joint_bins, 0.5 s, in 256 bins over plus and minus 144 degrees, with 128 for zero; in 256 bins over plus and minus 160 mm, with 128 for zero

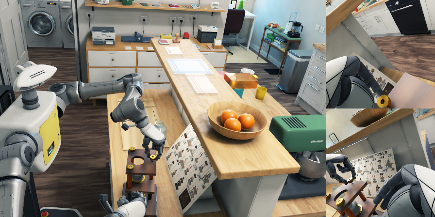R joints 20 69 3 88 -53 77 -169, 524 -361 1090, -29 82 -50, 94 33 0, 19, tips 16 33 134, 25 69 135, 6 68 135, -11 69 131. L joints 97 32 -69 109 66 -84 80, 601 -116 1081, 0 -1 -100, -94 34 0, 9, tips 16 -33 134, 16 -68 135, 7 -49 68, -11 -47 60. Torso joints 641. Base. Camera 591 -1080 1888, 3 86 -50, 100 1 8

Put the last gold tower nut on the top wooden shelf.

128 128 128 128 128 128 128 47 128 128 128 128 128 128 128 128 128 128 128 128 127 128 128 128 128 129 127 0 128 128 128 128 128 128 128 128 128 128 128 128 128 128 128 128
